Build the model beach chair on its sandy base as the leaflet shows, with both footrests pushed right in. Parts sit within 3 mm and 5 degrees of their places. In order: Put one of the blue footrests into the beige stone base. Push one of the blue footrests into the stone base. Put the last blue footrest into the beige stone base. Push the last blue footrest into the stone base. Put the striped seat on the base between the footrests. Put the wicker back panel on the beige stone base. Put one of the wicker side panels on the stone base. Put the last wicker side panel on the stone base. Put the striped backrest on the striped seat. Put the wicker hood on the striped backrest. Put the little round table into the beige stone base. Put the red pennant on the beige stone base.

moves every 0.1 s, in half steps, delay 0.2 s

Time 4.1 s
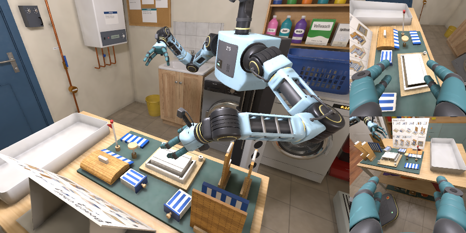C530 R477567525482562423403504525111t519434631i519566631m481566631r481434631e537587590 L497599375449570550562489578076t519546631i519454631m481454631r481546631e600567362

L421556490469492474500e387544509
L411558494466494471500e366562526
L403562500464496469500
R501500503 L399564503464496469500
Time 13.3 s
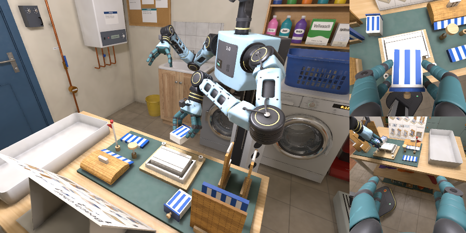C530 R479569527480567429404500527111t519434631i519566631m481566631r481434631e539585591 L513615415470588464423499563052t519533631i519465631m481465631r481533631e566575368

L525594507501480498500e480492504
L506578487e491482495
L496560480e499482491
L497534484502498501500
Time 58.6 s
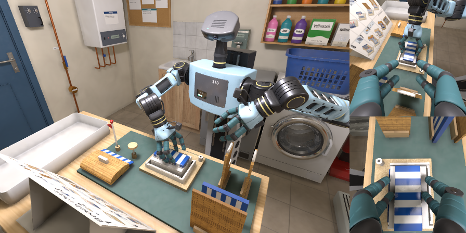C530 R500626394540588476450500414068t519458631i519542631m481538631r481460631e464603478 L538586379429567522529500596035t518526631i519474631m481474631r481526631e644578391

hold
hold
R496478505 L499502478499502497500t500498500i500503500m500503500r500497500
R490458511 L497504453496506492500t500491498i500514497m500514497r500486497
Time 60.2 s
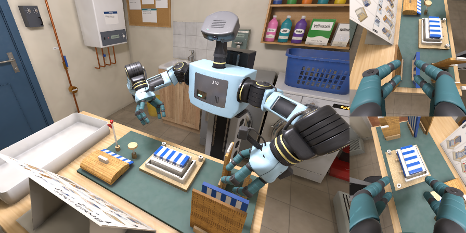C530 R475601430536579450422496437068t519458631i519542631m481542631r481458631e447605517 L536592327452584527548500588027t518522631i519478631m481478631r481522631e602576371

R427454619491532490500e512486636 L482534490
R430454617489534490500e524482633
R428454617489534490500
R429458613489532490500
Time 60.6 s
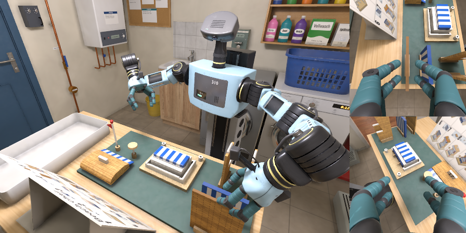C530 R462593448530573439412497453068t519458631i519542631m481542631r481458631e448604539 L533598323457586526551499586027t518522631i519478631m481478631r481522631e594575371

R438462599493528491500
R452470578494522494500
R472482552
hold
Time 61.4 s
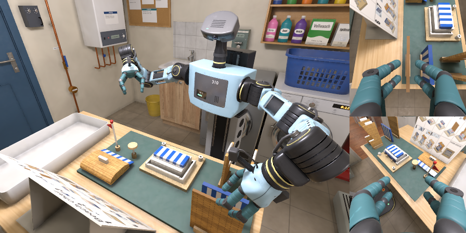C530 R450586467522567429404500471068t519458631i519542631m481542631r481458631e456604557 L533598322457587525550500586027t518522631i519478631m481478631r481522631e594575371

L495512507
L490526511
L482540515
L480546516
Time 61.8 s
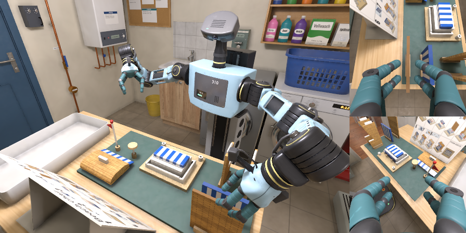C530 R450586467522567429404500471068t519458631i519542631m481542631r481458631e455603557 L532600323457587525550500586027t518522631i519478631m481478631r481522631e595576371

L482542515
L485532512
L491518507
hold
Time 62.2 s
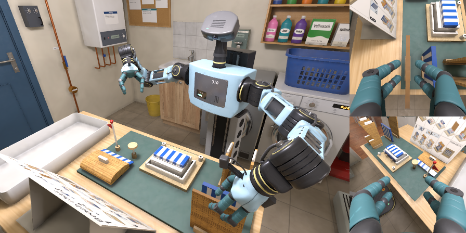C530 R450586467522567429404500471068t519458631i519542631m481542631r481458631e455603557 L529607325457587525550500586027t518522631i519478631m481478631r481522631e596580371

hold
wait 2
Lt500496500i500504500m500505500r500495500
hold
Lt500496500i500504500m500505500r500495500
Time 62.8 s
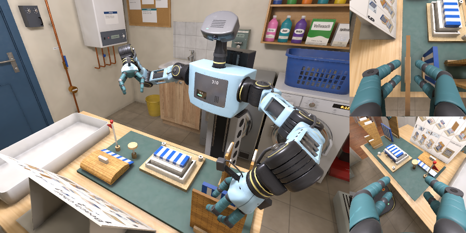C530 R450586467522567429404500471068t519458631i519542631m481542631r481458631e455603557 L528608325457587525550500586027t518522631i519478631m481478631r481522631e596580371

Lt500496500i500504500m500505500r500495500
Lt500496500i500504500m500505500r500495500
Lt500496500i500504500m500505500r500495500
Lt500496500i500504500m500505500r500495500
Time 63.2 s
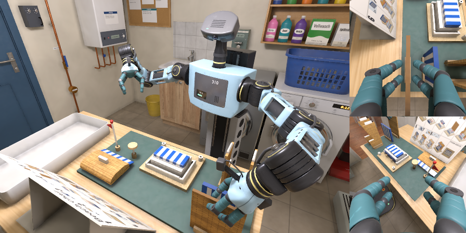C530 R450586467522567429404500471068t519458631i519542631m481542631r481458631e455603557 L528608325457587525550500586017t518516631i519483631m481484631r481515631e596580371

Lt500496500i500504500m500505500r500495500
Lt500496500i500504500m500505500r500495500
Lt500496500i500504500m500501499r500500499
Lt500501500i500505500m500500499r500500499
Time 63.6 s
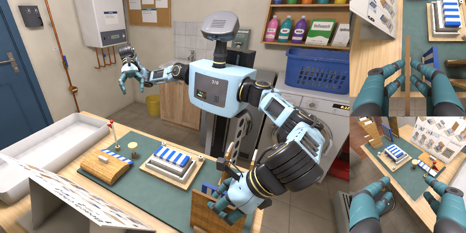C530 R450586467522567429404500471068t519458631i519542631m481542631r481458631e455603557 L528608325457587525550500586007t518511631i519488631m481489632r481511632e596580371

L501500503t500493497i500512495m500515494r500486494
Lt500485492i500523487m500527486r500473486
Lt500478487i500530479m500533478r500465477
Lt500479488r500466478
hold
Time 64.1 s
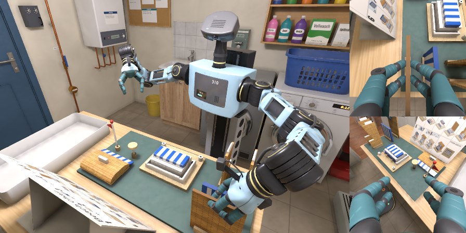C530 R450586467522567429404500471068t519458631i519542631m481542631r481458631e455603557 L528608325457587525550500586002t518510630i519491631m481491631r481509631e597580371

hold
L501486503
L501472503
L501456503
L498444506
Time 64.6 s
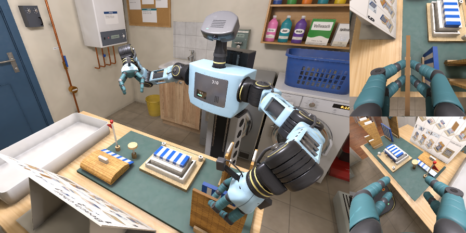C530 R450586467522567429404500471068t519458631i519542631m481542631r481458631e455603557 L528607325457587525550500586001t518509630i519491630m481491631r481509631e596580371

L476430515
L448426528
L413436544
L390454555
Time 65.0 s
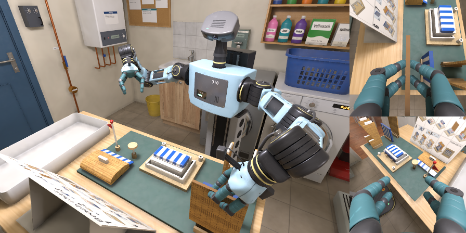C530 R450586467522567429404500471068t519458631i519542631m481542631r481458631e455603557 L525597327457586525550500586001t518509630i519491630m481491631r481509631e592575371

L382466567
L384474578
L395474595e461490510
L409476608
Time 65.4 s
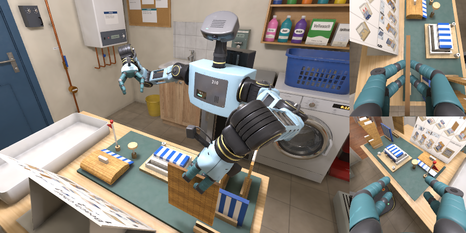C530 R450586467522567429404500471068t519458631i519542631m481542631r481458631e455603557 L507591336457587525550500586001t518509630i519491630m481491631r481509631e581572373

L432476623
L450480633
L465480638
L474482641
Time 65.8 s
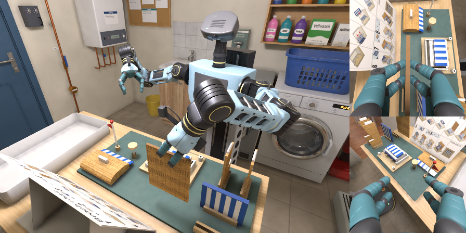C530 R450586467522567429404500471068t519458631i519542631m481542631r481458631e456603557 L494587354457587524550500587001t518509630i519491630m481491631r481509631e579571373

L483498634
L492516622
L500532591
L509536560
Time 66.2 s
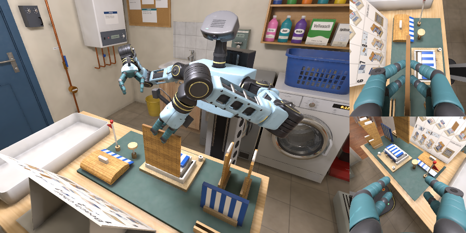C530 R450586467522567429404500471068t519458631i519542631m481542631r481458631e456603557 L489586375457587524550501587001t518509630i519491630m481491631r481509631e581573372

L510528531
hold
hold
hold
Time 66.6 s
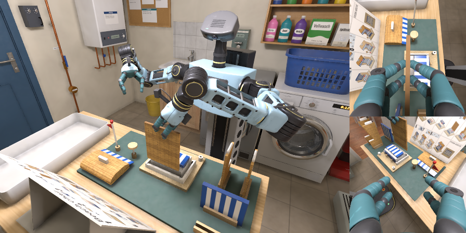C530 R450586467522567429404500471068t519458631i519542631m481542631r481458631e456603557 L490591383457587525550500587001t518509630i519491630m481491631r481509631e584576372

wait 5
L504498499
hold
hold
L505520504498498499500
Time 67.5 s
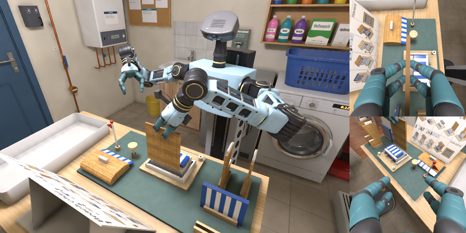C530 R450586467522567429404500471068t519458631i519542631m481542631r481458631e456603557 L490591383457587525550500586001t518509630i519491630m481491631r481509631e584576372

L508540507496498499500
L508552507
L507546505
L506538502e507512498
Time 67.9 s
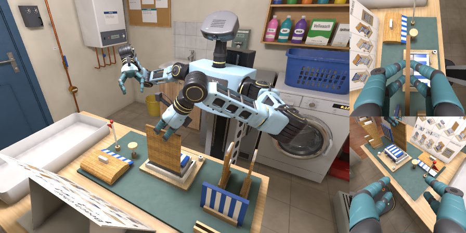C530 R450586467522567429404500471068t519458631i519542631m481542631r481458631e456603557 L491596384457587524550501587001t518509630i519491630m481491631r481509631e585578371

L504532501e509508499
L504530501
L502528501
L502520501
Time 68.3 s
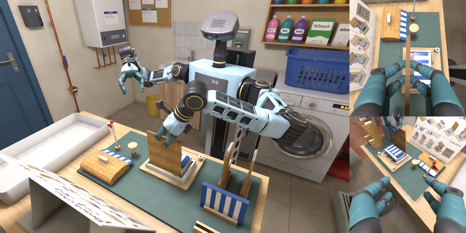C530 R450586467522567429404500471068t519458631i519542631m481542631r481458631e456603557 L491602384457587523549501587001t518509630i519491630m481491631r481509631e587580371

L502510501
hold
hold
hold
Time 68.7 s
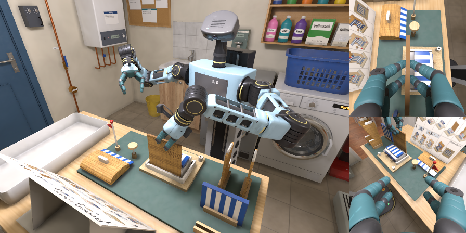C530 R450586467522567429404500471068t519458631i519542631m481542631r481458631e456603557 L491604384457587523549501587001t518509630i519491630m481491631r481509631e588580371

Lt500485493i500524486m500525485r500474485
Lt500495498i500509496m500509496r500491496
Lt500501500i500499500m500499500r500501500
Lt500503500i500497500m500497500r500503500
Lt500505500i500495500m500495500r500505500
Lt500510501i500491500m500490500r500510500
Lt500508501
Lt500504501m500495500r500505500
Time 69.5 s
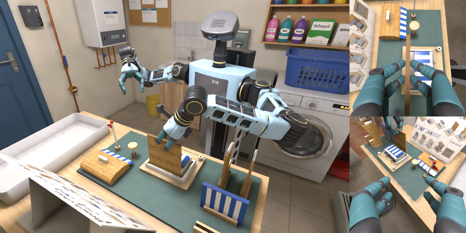C530 R450586467522567429404500471068t519458631i519542631m481542631r481458631e456603557 L491605384457587523549501587011t518514630i519487630m481487631r481513631e588581371

hold
hold
hold
L510480497
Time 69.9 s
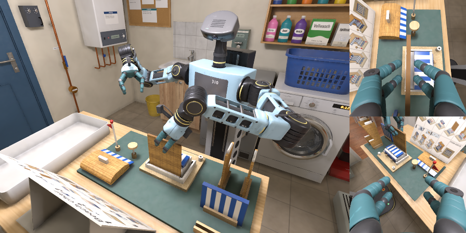C530 R450586467522567429404500471068t519458631i519542631m481542631r481458631e456603557 L491605384457587523550501587023t518520631i519480631m481480631r481520631e588581371

L519460494
L536436489499498502500
L556424485502496505500
L587432486506490513500
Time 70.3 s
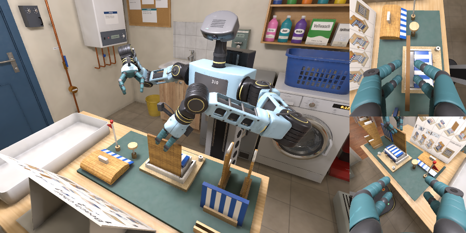C530 R450586467522567429404500471068t519458631i519542631m481542631r481458631e456603557 L493600383457587523549501587023t518520631i519480631m481480631r481520631e589579371

L615450485510486520500
L637466488512482525500
L647476490514480526500
L649480490514480526500
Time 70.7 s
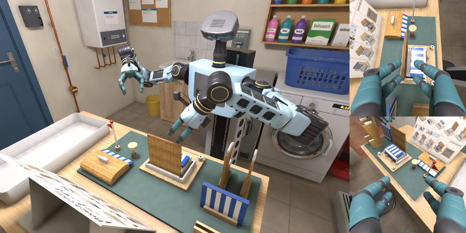C530 R450586467522567429404500471068t519458631i519542631m481542631r481458631e456604557 L508591381447582523543502590023t518520631i519480631m481480631r481520631e606579372

L644482493514480526500
R501500503 L625484495513484524500
L599486496511488518500t500501500
L563492496507492511500
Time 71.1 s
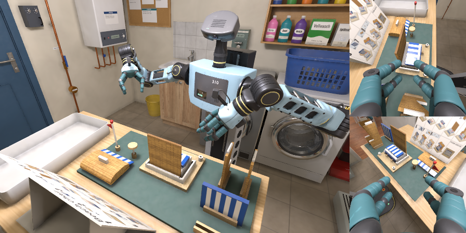C530 R450586467522567429404500471068t519458631i519542631m481542631r481458631e456603557 L531587379433571522532502595023t518520631i519480631m481480631r481520631e636578384

L532496498
hold
hold
hold
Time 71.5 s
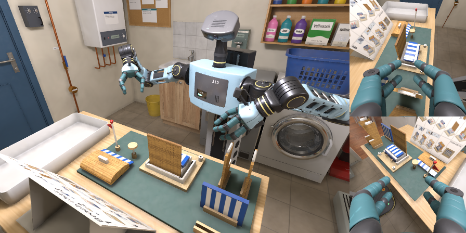C530 R450586467522567429404500471068t519458631i519542631m481542631r481458631e456603557 L538586378429567521529500596024t518520631i519480631m481480631r481520631e644577392

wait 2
B500500501
B499497511
B497492527
B494487545
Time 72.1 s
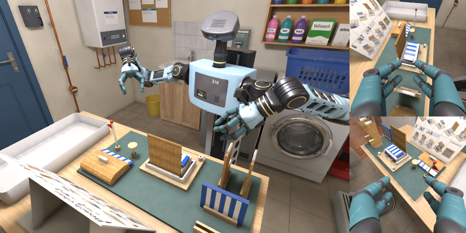C530 R450586467522567429404500470068t519458631i519542631m481542631r481458631e455603556 L539586378429567521529500596024t518520631i519480631m481480631r481520631e645577393

B493483558
B493481564
B493482561
B494485550
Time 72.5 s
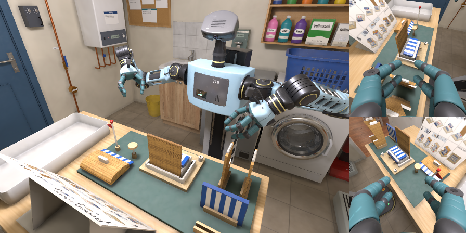C530 R452586457531567433409500458068t519458631i519542631m481542631r481458631e444603545 L552586381427567511516500599024t518520631i519480631m481480631r481520631e656577413

B496490534
hold
hold
hold
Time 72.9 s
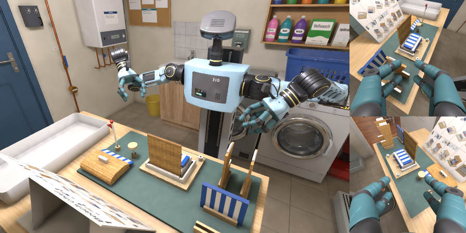C530 R455586449540567437415500447068t519458631i519542631m481542631r481458631e437603536 L563586386426567502503500600024t518520631i519480631m481480631r481520631e662577427

hold
hold
hold
hold
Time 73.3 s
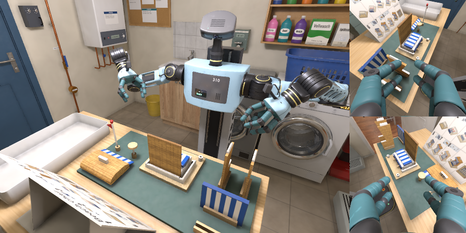C530 R455586448539567437415500447068t519458631i519542631m481542631r481458631e437603536 L564586386426567502503500600024t518520631i519480631m481480631r481520631e662577426

hold
L504502499501490498500t500502500i500498501m500498500r500502500
L505504498501480498500
L508506494501468496500t500501500i500498500
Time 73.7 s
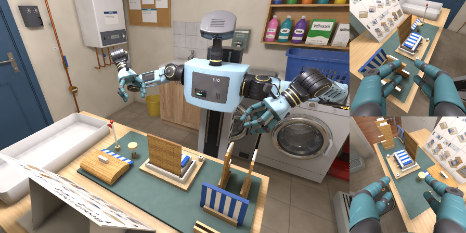C530 R455586448539567437415500447068t519458631i519542631m481542631r481458631e437603536 L564586386426567502502500600025t518521631i519480631m481480631r481520631e662577427

L511508493502460494500
L511508491505454493500
L512510489505452493500
L512510489505450493500
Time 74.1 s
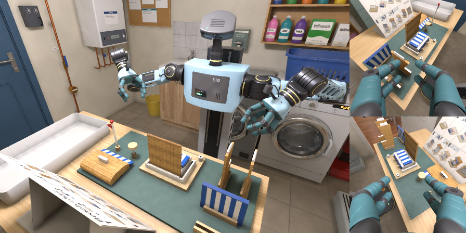C530 R455586448539567437415500447068t519458631i519542631m481542631r481458631e437603536 L565588384429569488483499598028t518522631i519478631m481478631r481522631e664576430

L510510489505450493500
L510510489503450492500
L510510489503450492500
L512510489503450492500
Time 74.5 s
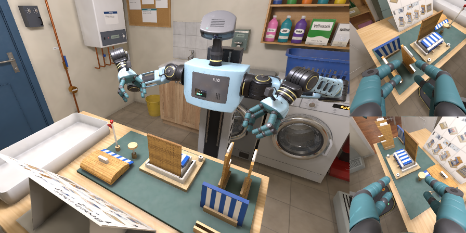C530 R455586448539567437415500447068t519458631i519542631m481542631r481458631e437603536 L567590381437573472456498590028t518522631i519478631m481478631r481522631e665575432

L512510489505450493500
L510510489505450493500
L508512488505450493500
L508516484503450492500
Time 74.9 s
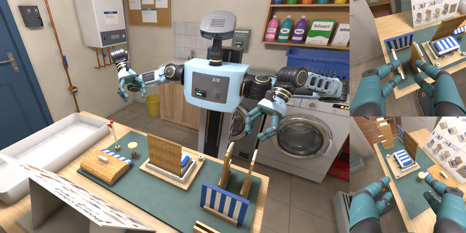C530 R455586448539567437415500447068t519458631i519542631m481542631r481458631e437603536 L569591379450576458433498575028t518522631i519478631m481478631r481522631e663575429

L505524480503452492500
L498534474502464494500
L491542471501476496500
L491534478
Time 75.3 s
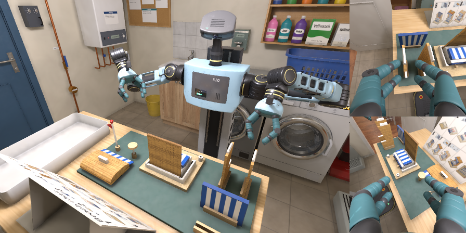C530 R455586448539567437415500447068t519458631i519542631m481542631r481458631e437603536 L570595376466578448417500555028t518522631i519478631m481478631r481522631e659577421

L494520487
hold
hold
hold
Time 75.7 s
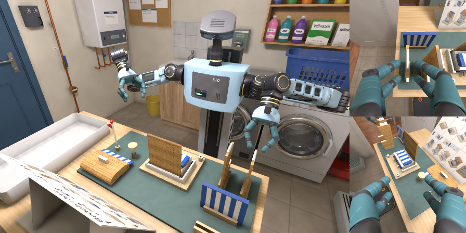C530 R455586448539567437415500447068t519458631i519542631m481542631r481458631e437603536 L569599372469579447414500551028t518522631i519478631m481478631r481522631e657579418

hold
hold
hold
L499498502
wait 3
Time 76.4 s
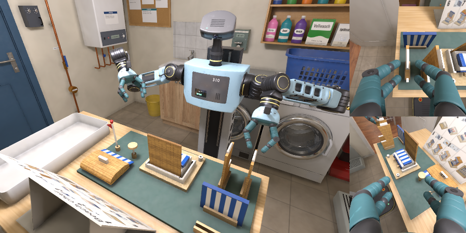C530 R455586448539567437415500447068t519458631i519542631m481542631r481458631e437603536 L568599372469579447414500551028t518522631i519478631m481478631r481522631e657579418

L498512495
L493524485
L487536476
L485542471
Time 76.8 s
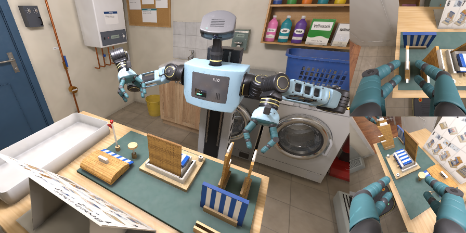C530 R455586448539567437415500447068t519458631i519542631m481542631r481458631e437603536 L568601372469579447414500551028t518522631i519478631m481478631r481522631e656579417

L487538476
L489530482
L495518490
hold
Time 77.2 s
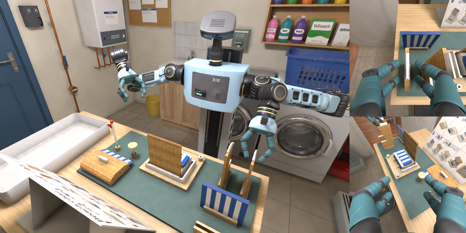C530 R455586448539567437415500447068t519458631i519542631m481542631r481458631e437603536 L565607367469579447414500551028t518522631i519478631m481478631r481522631e655581415

hold
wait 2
Lt500495500i500504500m500506500r500495500
hold
Lt500495500i500504500r500495500
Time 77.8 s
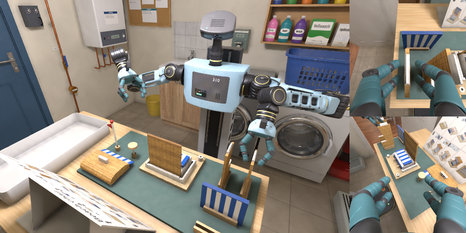C530 R455586448539567437415500447068t519458631i519542631m481542631r481458631e437603536 L565608366469579447414500551028t518522631i519478631m481478631r481522631e654582415

Lt500494500i500504500m500506500r500495500
Lt500495500i500504500m500506500r500495500
Lt500494500i500504500m500506500r500495500
Lt500494500i500504500m500506500r500495500
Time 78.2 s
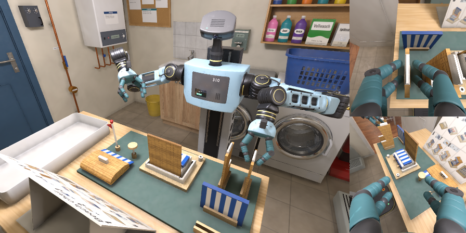C530 R455586448539567437415500447068t519458631i519542631m481542631r481458631e437603536 L565608366469579447414500551015t518514631i519483631m481486631r481515631e654582415

Lt500494500i500504500m500506500r500495500
Lt500500499i500504501m500501500r500495500
Lt500501499i500504500r500499500
Lt500494498i500505498m500509496r500494497
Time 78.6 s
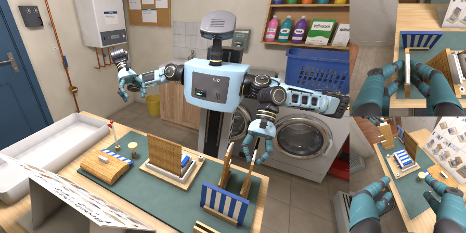C530 R455586448539567437415500447068t519458631i519542631m481542631r481458631e437603536 L565608366469579447414500551006t518509632i519487631m481489632r481510632e654582415

Lt500485494i500517491m500522489r500481490
Lt500478488i500527483m500532480r500470481
Lt500477486i500531480m500536476r500467478
Lt500477487
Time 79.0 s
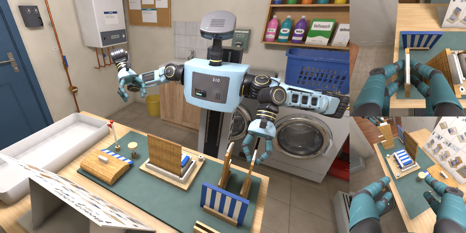C530 R455586448539567437415500447068t519458631i519542631m481542631r481458631e437603536 L565608366469579447414500551002t518508631i519489631m481490632r481509631e654582415

hold
Lt500478488m500535477
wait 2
L501486503
L501474503
L501456503
L500444506502500501500
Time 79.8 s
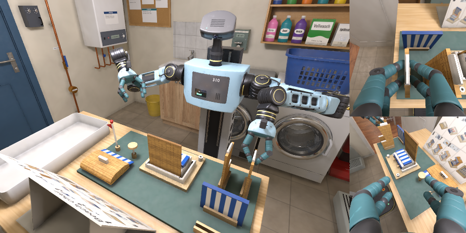C530 R455586448539567437415500447068t519458631i519542631m481542631r481458631e437603536 L565608366469579447414500551001t518507630i519490630m481491631r481508631e654582414

L501432528508500496500
L497428556515500493500e463494462
Re500498500 L496440592524500485500e452492454
L494458616530500481500
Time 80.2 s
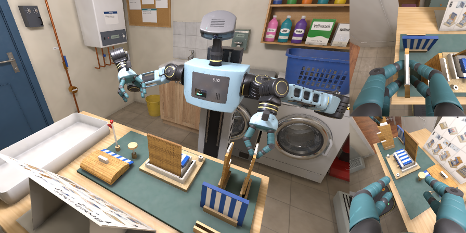C530 R455586448539567437415500447068t519458631i519542631m481542631r481458631e437603536 L565599368469580448414500551001t518507630i519490630m481491631r481508631e651582411

L495474631535500478500
L491480635535500478500e434476452
L484482632535500478500e428454456
L468482622530500481500e425436461
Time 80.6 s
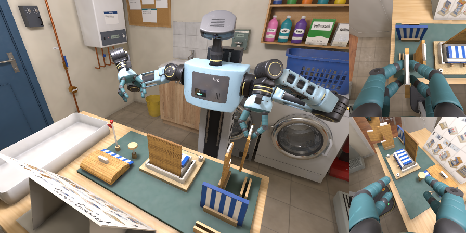C530 R455586448539567437415500447068t519458631i519542631m481542631r481458631e437603537 L564592386477590462414500551001t518507630i519490630m481491631r481508631e642580403

L438480587517500489500e419426465
L408480544500500500500e418422474
L389482495484500509500e425424485
L384486462473500516500e432442489
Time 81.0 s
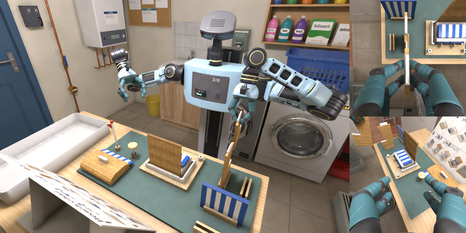C530 R455586448539567437415500447068t519458631i519542631m481542631r481458631e437603537 L558589404485596475414500551001t518507630i519490630m481491631r481508631e629569397

L385488441467500520500
L386488433465500522500t500479488i500531479
L386490431464500524500
L388494433464500524500
